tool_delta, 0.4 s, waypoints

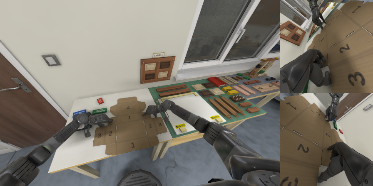R 83 691 462, -10 98 19, -99 -12 8, 69, tips 10 -10 123, 15 103 124, 6 43 74, -10 40 66, -21 39 60. L -270 708 395, 4 98 21, -90 12 -42, 20, tips 14 -22 107, 17 -72 107, 6 -43 75, -10 -40 66, -21 -39 60. Base. Camera 707, 0 67 74, 100 0 0

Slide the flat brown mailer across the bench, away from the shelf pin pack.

R530492495500501503501t510499501i500500500m500500500r500500501l500500500 L522507498500500502501t504502501i500500500m500500500r501500500l500500499 B500500500
